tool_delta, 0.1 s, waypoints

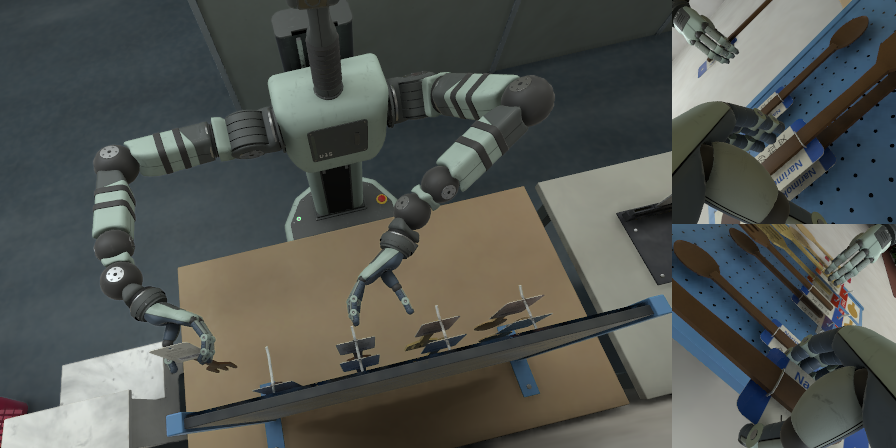R -310 736 76, 26 14 -95, 96 -1 26, 45, tips 13 7 104, 18 68 105, 4 62 104, -11 65 102. L 30 744 155, 18 14 -97, 98 1 18, 81, tips 12 10 103, 18 -89 104, 3 -89 105, -10 -90 102. Base. Camera 1044, -7 91 41, 100 7 0

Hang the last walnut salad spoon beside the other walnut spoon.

R499500500501499499486t500514499i500491500m499498500r499497500 L501398501498501498500t500500499i500500500m500500500r500500500 B500500500
